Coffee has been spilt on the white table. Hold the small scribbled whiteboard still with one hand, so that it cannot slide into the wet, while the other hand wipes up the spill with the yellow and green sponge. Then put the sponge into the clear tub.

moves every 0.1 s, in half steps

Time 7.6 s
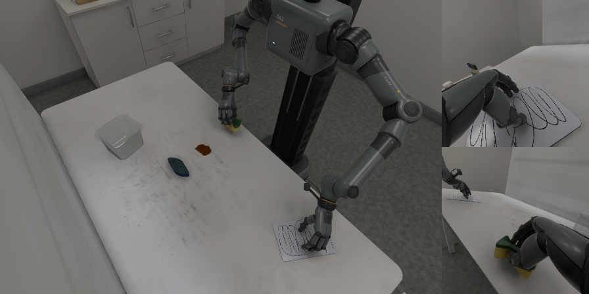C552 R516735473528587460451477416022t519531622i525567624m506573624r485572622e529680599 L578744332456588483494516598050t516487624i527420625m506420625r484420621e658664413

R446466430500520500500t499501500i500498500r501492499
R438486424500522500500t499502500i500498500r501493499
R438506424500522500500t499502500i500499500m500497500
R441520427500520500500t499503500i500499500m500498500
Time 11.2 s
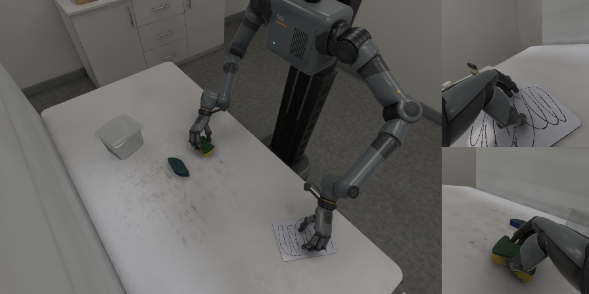C552 R484744443518588455433477429038t517518624i526572625m506572625r485569622e522696562 L578745332456588483494516598050t517487624i527420625m506420625r484420621e658664413

R546506549
R542506544
R537506537
R524504525
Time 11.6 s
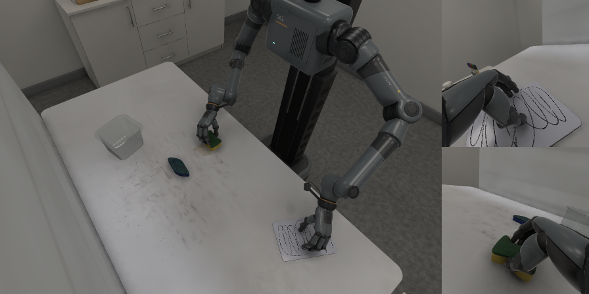C552 R492744451518587455433477429038t517518624i526572625m506573625r485570622e529697572 L578745332456588483494516598050t517487624i527420625m506420625r484420621e658664413

R511504514 Lt498501499
hold
R502504500 L500506500
L500506500t498501500
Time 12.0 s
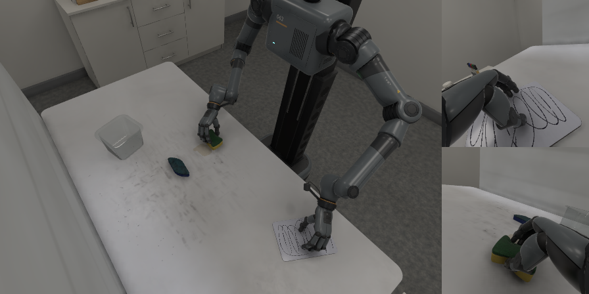C552 R492744452518587455433477429038t517518624i526572625m506573625r485570622e531696573 L578745332456588483494516598050t517487623i527420625m506420625r484420621e658664413

R500488500 L500500500
R496460501 L500488502
R477430497502502502500 L500470502t499501501
R452408494503502505500 L501454504t501500501
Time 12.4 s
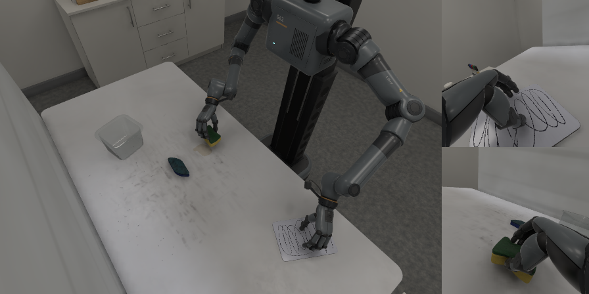C552 R489734451517588456433478429038t517518624i526571625m506572625r485570622e528695574 L578741333456588483494517598051t515488623i527420625m506420625r484420621e660662413

R435400494504502507500 L502446508t502499500
R425398492506504509500 L502446510
R418404491506504509500 L503448512
R412412489506504509500e421460478 L505448513
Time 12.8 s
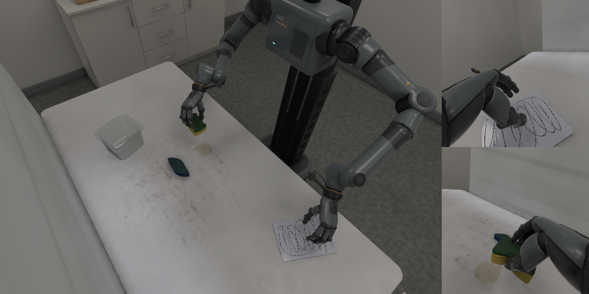C552 R472713450510591459433476430038t517518624i526571625m506572625r485570622e513690571 L579729335456588482494517598050t517487623i527420625m506420625r484420621e664653413

R403426489507504511500 L505448515
R393440489507506513500 L506448517
R387454488509506512500 L504450520
R382466485509506512500 L506450519
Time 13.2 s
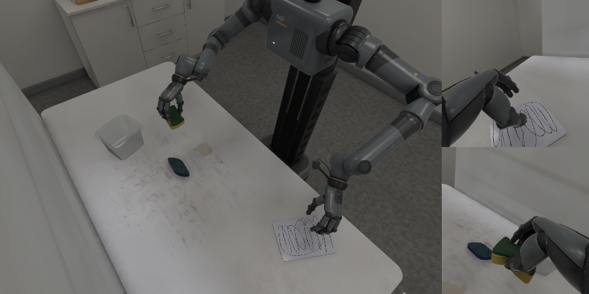C552 R448702447501594465432475431038t517518624i526571625m506572625r485570622e498681564 L580718339456588482494517598050t517487623i527420625m506420625r484420621e668644413

R380476486507506513500 L506452519
R378486486507506513500 L506452519
R376492486509506514500 L505450521
R378498484509506514500 L505450521
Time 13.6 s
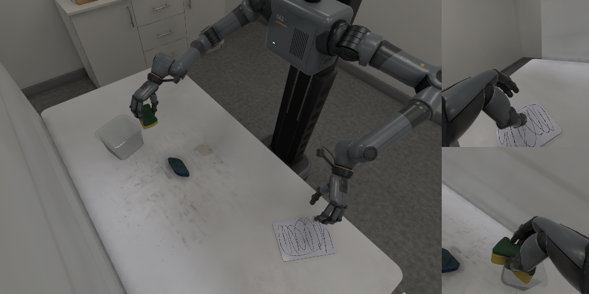C552 R421699444491595471432473432038t517518624i526571625m506572625r485570622e488672553 L581707343456588482494517598050t517487623i527420625m506420625r484420621e672635416

R380504484507506515500 L507452521
R380508486507506515500 L507452521e522490526
R391516487507506515500 L507456521e523506530
R411528487507506511500 L506462519e519522531
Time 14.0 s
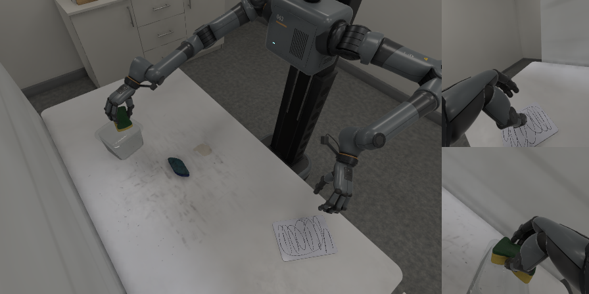C552 R396701442481595477432470433038t517518624i526571625m506572625r485570622e483663537 L582697347456588482494517598050t517487623i527420625m506420625r484420621e676633421

R441538491504504509500 L505472513e516528527
R469538497 L502480510e510520518
R490534500 L503488505e507510511
L501494504e503504505
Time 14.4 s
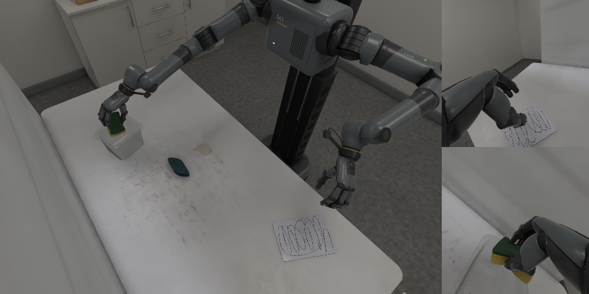C552 R390708441478595478432469434038t517518624i526571625m506572625r485570622e483659526 L583693349456588482494517598050t517487623i527420625m506420625r484420621e679637425

Le500504502
hold
hold
R498510500
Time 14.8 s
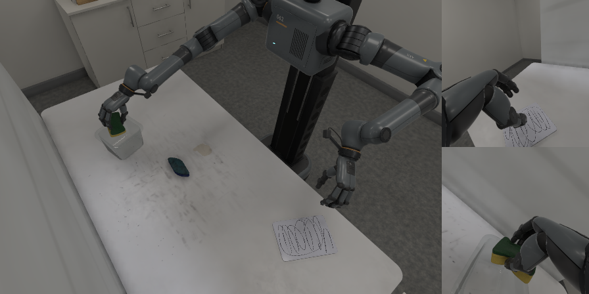C552 R390708441478595478432469434038t517518624i526571625m506572625r485570622e484659526 L583693349456588482494517598050t517487623i527420625m506420625r484420621e679638425

R497520503
R497528503
R497532503
R498526500
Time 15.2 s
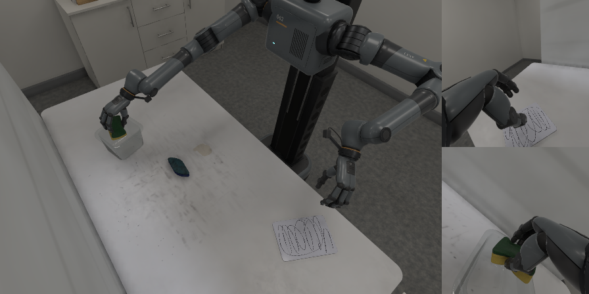C552 R389714441478595478432469434038t517518624i526571625m506572625r485570622e485659522 L583693349456588482494517598050t517487623i527420625m506420625r484420621e679638425

R500518500
R500508500
hold
hold
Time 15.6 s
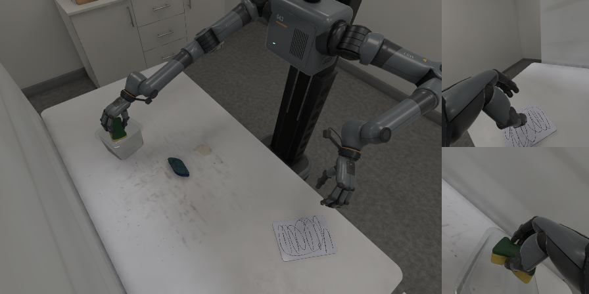C552 R389716441478595478432469434038t517518624i526571625m506572625r485570622e485659521 L583693349456588482494517598050t517487623i527420625m506420625r484420621e679638425

R500500500502500500500
hold
hold
hold
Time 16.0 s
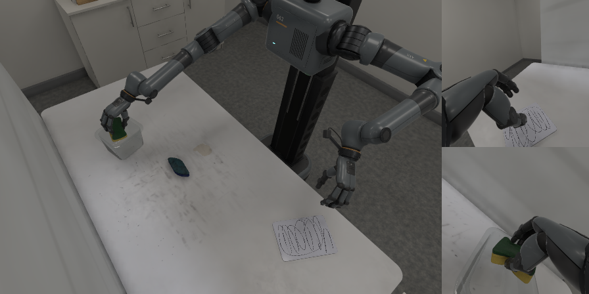C552 R389716441478595479432469434038t517518624i526571625m506572625r485570622e485659520 L583693349456588482494517598050t517487623i527420625m506420625r484420621e679638425

hold
R500500502
R500498502
hold
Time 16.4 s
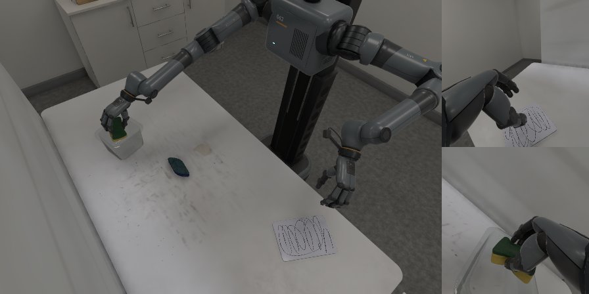C552 R389716441478595479432469434038t517518624i526571625m506572625r485570622e485659520 L583693349456588482494517598050t517487623i527420625m506420625r484420621e679638425

hold
R500500500
hold
R500504500 L500502500
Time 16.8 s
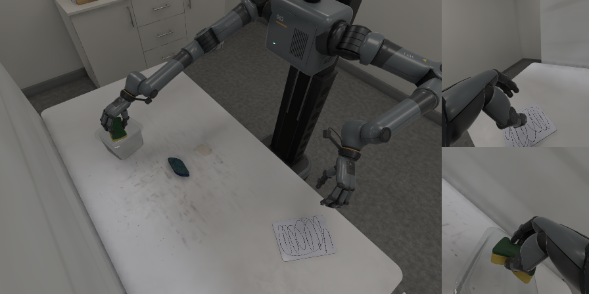C552 R389716441478595479432469434038t517518624i526571625m506572625r485570622e485659520 L583693349456588482494517598050t517487623i527420625m506420625r484420621e679638425

R500514500e498514502 L500514500e500514500
R500530500e499532504 L500530500e500530500
R498546500e500544500 L500544500e500544500
R500554500e503544493 L498554500e500548498
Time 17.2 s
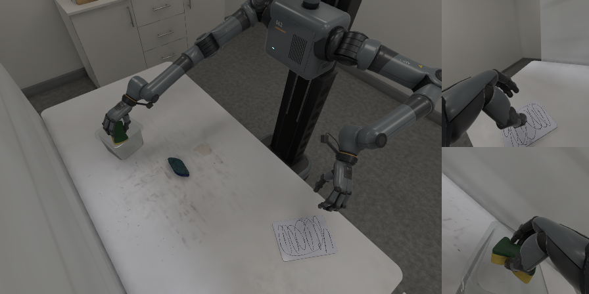C552 R389723442478595479432469434038t517518624i526571625m506572625r485570622e485664520 L583701349456588482494517598050t517487623i527420625m506420625r484420621e679643425

R500550500e503542493 L500552500e498546498
R500546500e501540496 L500546500e500544500
R500542500e500542498 L500542500e500544500
R500542502e500544500 L500542500e500544500
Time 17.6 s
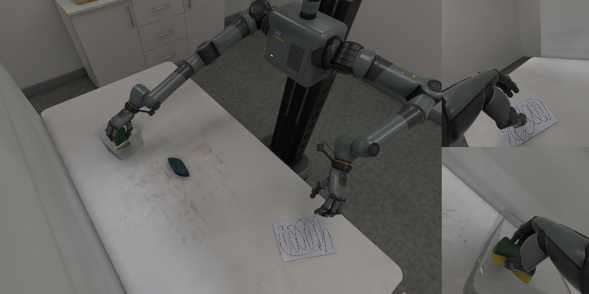C552 R389733441478595479432469434038t517518624i526571625m506572625r485570622e486673519 L583711349456588482494517598050t517487623i527420625m506420625r484420621e679653425

R500542500e500542500 L500540500e500542500
R498538500e499542504 L500538500e500540502
R498526500e496544511 L500528502e502536502
R500514502 L500514502e500524502
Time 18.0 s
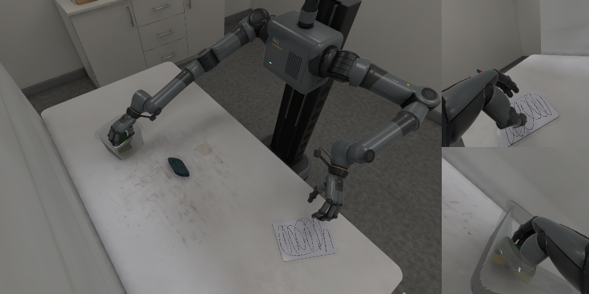C552 R389740441478595479432469434038t517518624i526571625m506572625r485570622e485683520 L583718349456588482494517598050t517487623i527420625m506420625r484420621e679662425

hold
hold
hold
hold
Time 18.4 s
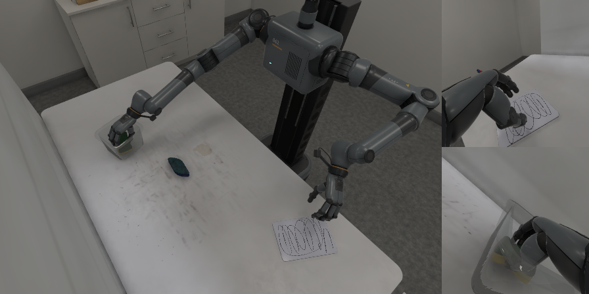C552 R389740442478595479432469434038t517518624i526571625m506572625r485570622e485683521 L583718349456588482494517598050t517487623i527420625m506420625r484420621e679663425

hold
Rt500502500i500502500m500502500r500503500
Rt499492500i501512500m500512500r499512500
Rt500485500i502518500m500517500r499515500
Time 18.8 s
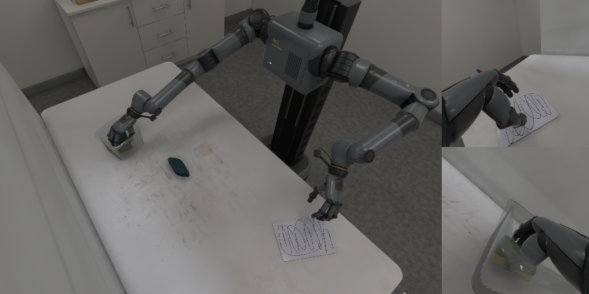C552 R389741442478595479432469434052t517511624i527580625m506581625r485578622e485683521 L583718349456588482494517598050t517487623i527420625m506420625r484420621e679663425

Rt500487499i502516499m500516499r498518499
Rt500490499i501512499m500510499r499514498
Rt500496500i500504500m500504500r499507499
R500498500t500499500r500501500
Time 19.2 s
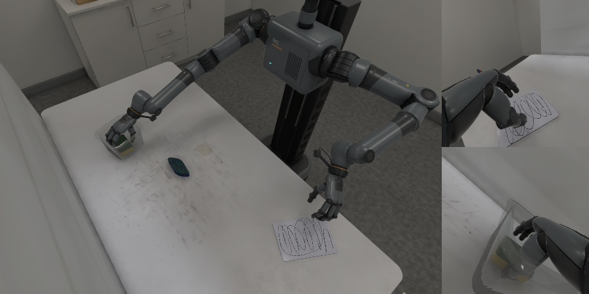C552 R389741442478595479432469434077t517500624i528593625m506593625r483594621e485684521 L583718349456588482494517598050t517487623i527420625m506420625r484420621e679663425

Rt500501500i500498500m500499500
Rr500499500
hold
hold
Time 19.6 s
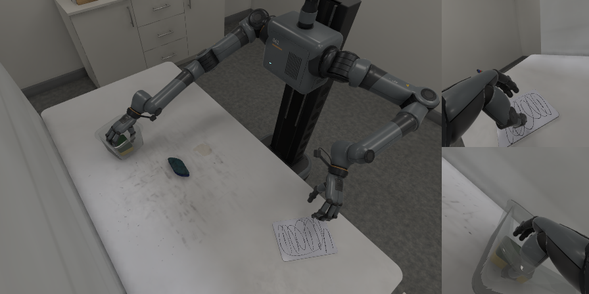C552 R389741441478595479432469434074t517501624i528592625m506592625r483592621e485684521 L583718349456588482494517598050t517487623i527420625m506420625r484420621e679663425

R500476500
R500450500
R498422502
R500408502
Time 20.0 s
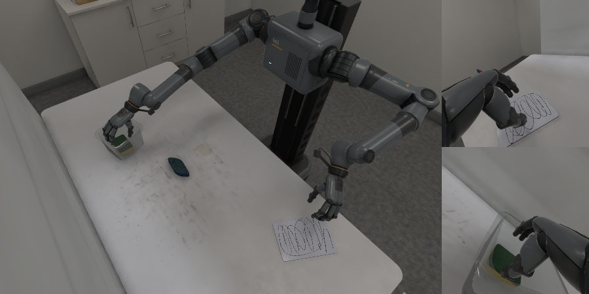C552 R389728442478595479432469434074t517501624i528592625m506592625r483592621e483683526 L583718349456588482494517598050t517487623i527420625m506420625r484420621e679663425

R500398502
R505400503
R522408516
R542424532
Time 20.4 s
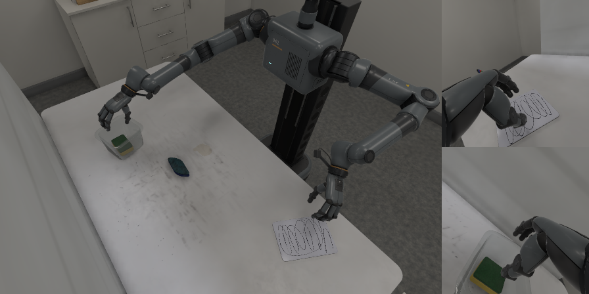C552 R392708443478595479432469433074t517501624i528592625m506592625r483592621e479680534 L583718349456588482494517598050t517487623i527420625m506420625r484420621e679663425

R561446546e496516591
R573462553e506520599
R580472556500500498500e511518594
R578474555
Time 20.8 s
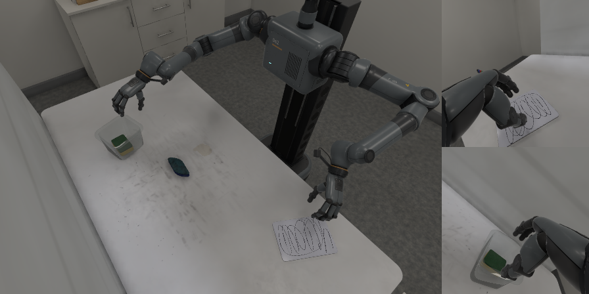C552 R408700455477595478432469434074t517501624i528592625m506592625r483592621e480684553 L583718349456588482494517598050t517487623i527420625m506420625r484420621e679663425

R570478546
R558482538
R541488528
R527492519500500500500
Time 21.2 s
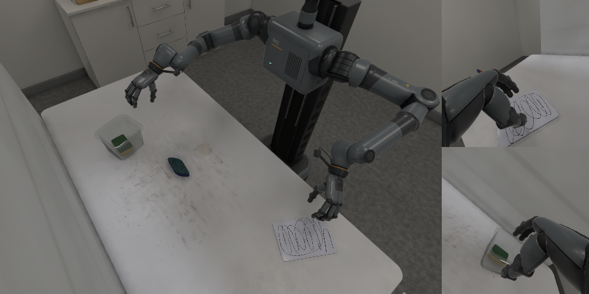C552 R419696462478595478432469434074t517501624i528592625m506592625r483592621e483685566 L583718349456588482494517598050t517487623i527420625m506420625r484420621e679663425

R514498509
hold
hold
hold
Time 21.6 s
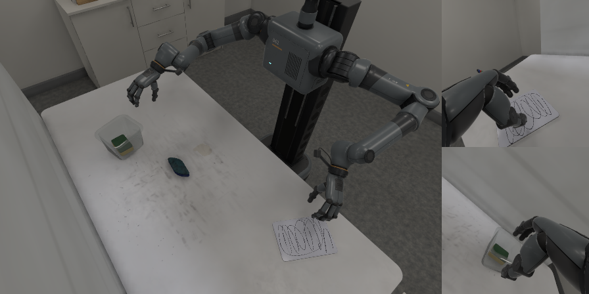C552 R420696463477595478432469434074t517501624i528592625m506592625r483592621e483686567 L583718349456588482494517598050t517487623i527420625m506420625r484420621e679663426

hold
hold
hold
hold
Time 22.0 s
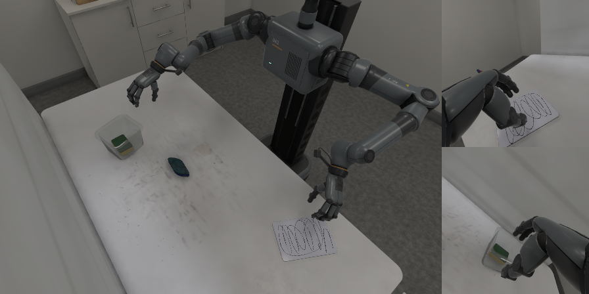C552 R420696463478595478432469434074t517501624i528592625m506592625r483592621e483686567 L583718349456588482494517598050t517487623i527420625m506420625r484420621e679663425

hold
hold
hold
hold
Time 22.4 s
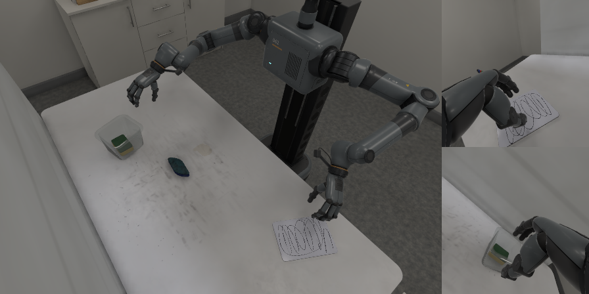C552 R420696463478595478432469434074t517501624i528592625m506592625r483592621e483686567 L583718349456588482494517598050t517487623i527420625m506420625r484420621e679663425

hold
hold
hold
hold
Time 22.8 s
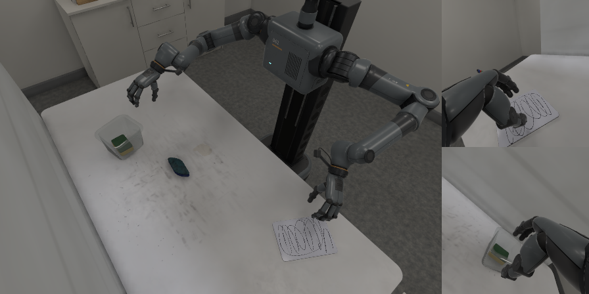C552 R420696463478595478432469434074t517501624i528592625m506592625r483592621e483686567 L583718349456588482494517598050t517487623i527420625m506420625r484420621e679663425

done
